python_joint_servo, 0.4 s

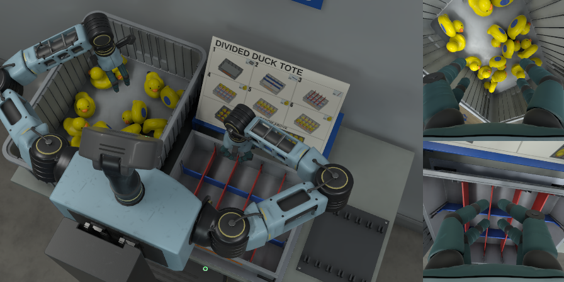R joints 83 47 -98 120 -101 81 -24, 387 -133 163, 1 0 -100, 15 -99 0, 13, tips 18 -14 131, 19 14 131, -19 14 131, -19 -14 131. L joints 72 66 -59 116 88 -105 104, 424 282 297, 2 1 -100, -56 -83 -2, 80, tips 19 47 131, 19 -49 131, -19 -49 131, -19 49 131. Torso joints 681. Base. Camera -240 -343 1699, 37 18 -91, 40 -92 -1
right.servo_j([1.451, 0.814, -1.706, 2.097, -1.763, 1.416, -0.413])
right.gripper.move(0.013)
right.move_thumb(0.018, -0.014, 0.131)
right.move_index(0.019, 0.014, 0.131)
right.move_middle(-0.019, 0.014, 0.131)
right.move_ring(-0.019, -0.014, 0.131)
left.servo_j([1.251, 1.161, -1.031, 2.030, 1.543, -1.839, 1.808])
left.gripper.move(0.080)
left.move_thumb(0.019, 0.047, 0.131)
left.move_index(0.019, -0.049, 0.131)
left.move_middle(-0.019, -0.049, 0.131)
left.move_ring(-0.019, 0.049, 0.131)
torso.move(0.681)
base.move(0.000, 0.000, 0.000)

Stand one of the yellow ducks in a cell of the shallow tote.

right.gripper.move(0.012)
left.servo_j([1.140, 1.123, -1.112, 2.007, 1.378, -1.676, 0.918])
left.gripper.move(0.057)
left.move_thumb(0.019, 0.037, 0.131)
left.move_index(0.019, -0.039, 0.131)
left.move_middle(-0.019, -0.039, 0.131)
left.move_ring(-0.019, 0.039, 0.131)
